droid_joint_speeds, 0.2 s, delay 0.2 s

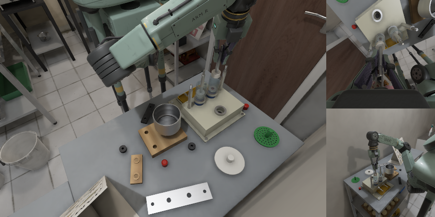R joints 42 117 -55 105 139 -109 109, 524 146 249, -17 8 -98, -45 -89 0, 11. Torso joints 595. Base. Camera 868 -249 609, -56 27 -78, 50 86 -6

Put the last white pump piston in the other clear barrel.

[0.01, -0.02, -0.01, 0.04, -0.02, 0.02, 0.01, 1.00, 0.000, 0.000, 0.000, 0.00]
